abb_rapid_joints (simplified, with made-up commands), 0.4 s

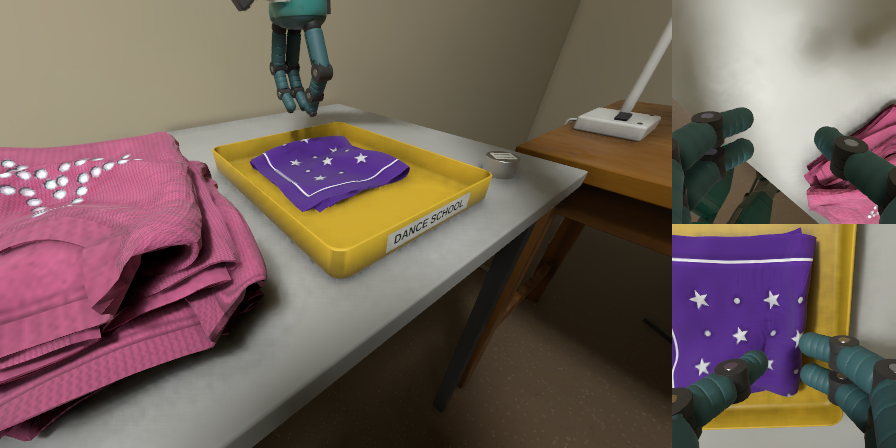R joints 103 71 -83 91 99 -81 42, 543 -276 91, -1 0 -100, 100 1 -1, 20, tips 0 -19 145, 12 18 146, -12 18 146. L joints 104 87 -60 131 -75 93 26, 386 233 208, 10 0 -100, 71 -70 7, 40, tips 0 29 146, 12 -28 147, -12 -28 147. Torso joints 423. Base. Head -37 34. Camera 172 -53 174, 66 -50 -57, -60 -80 0
T_ROB_R: MoveAbsJ [103.3,71.3,-82.7,91.3,98.5,-81.2,41.7], v10, fine, tool0;
T_ROB_R: g_MoveTo 20.3;
T_ROB_R: Set_thumb [0.0,-19.3,145.1];
T_ROB_R: Set_index [11.5,17.9,146.4];
T_ROB_R: Set_middle [-11.5,18.4,146.4];
T_ROB_L: MoveAbsJ [104.4,87.2,-60.1,131.0,-74.5,92.7,25.8], v10, fine, tool0;
T_ROB_L: g_MoveTo 40.0;
T_ROB_L: Set_thumb [0.0,29.1,145.8];
T_ROB_L: Set_index [11.5,-28.0,146.7];
T_ROB_L: Set_middle [-11.5,-27.9,146.6];
Set_torso [423.3];
Set_base [0.0,0.0,0.0];
Set_head [-37.1,34.4];

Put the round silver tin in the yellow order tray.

T_ROB_R: MoveAbsJ [102.0,74.2,-82.2,90.7,98.7,-81.2,38.5], v30, fine, tool0;
T_ROB_R: g_MoveTo 20.1;
T_ROB_R: Set_thumb [0.0,-19.4,145.1];
T_ROB_R: Set_index [11.5,18.7,146.1];
T_ROB_R: Set_middle [-11.5,18.0,146.3];
T_ROB_L: MoveAbsJ [104.4,87.1,-60.1,131.0,-74.5,92.7,25.9], v80, fine, tool0;
T_ROB_L: g_MoveTo 40.4;
T_ROB_L: Set_thumb [0.0,29.4,145.9];
T_ROB_L: Set_index [11.5,-27.5,146.6];
T_ROB_L: Set_middle [-11.5,-28.0,146.5];
Set_base [0.0,24.4,0.2];
